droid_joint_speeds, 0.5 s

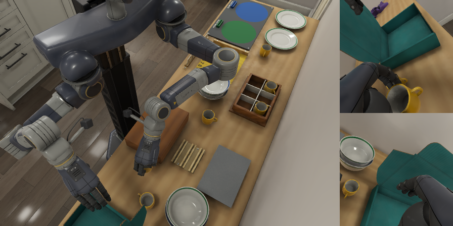R joints 89 76 -46 112 81 -100 12, 377 -401 1128, 0 0 -100, 100 0 0, 96, tips 15 -12 123, 21 106 124, 4 106 125, -13 107 122, -28 104 102. L joints -7 93 -93 86 72 -55 36, 383 -220 1003, 1 -1 -100, -43 90 -1, 48, tips 15 -14 124, 25 -77 125, 6 -78 125, -10 -43 56, -22 -41 51. Torso joints 588. Base. Camera 690 -391 1877, -38 38 -84, 70 72 0

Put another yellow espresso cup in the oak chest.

[0.01, -0.02, -0.01, 0.00, -0.01, 0.01, -0.01, 0.00, 0.000, 0.000, 0.000, 0.000, 0.000, 0.000, 0.000, 0.000, 0.000, 0.000, 0.000, 0.000, 0.000, 0.000, 0.000, 0.93, 0.09, 0.13, 0.64, 0.12, -0.06, -0.05, 0.64, -0.002, 0.020, 0.002, 0.000, -0.008, 0.001, 0.000, -0.008, 0.001, 0.000, 0.000, 0.000, 0.000, 0.000, 0.000, 0.004, 0.000, 0.000, 0.000]
